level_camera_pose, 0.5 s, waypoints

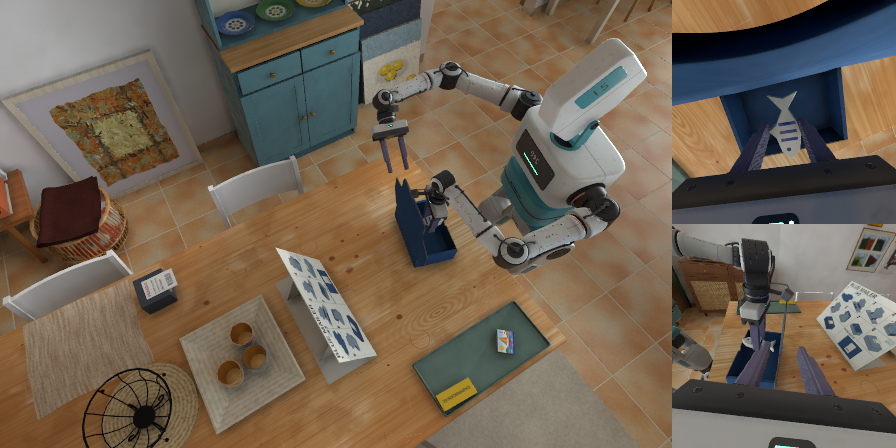R 212 1153 908, 21 46 -86, -97 3 -23, 50. L 336 1304 766, 1 100 0, -15 0 99, 54. Base. Camera 1429, -1 86 50, 100 1 0
R553788477521546414403503477050 L584826441501600500485500599054 B500500500

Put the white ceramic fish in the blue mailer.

L580849453500600500477500597051
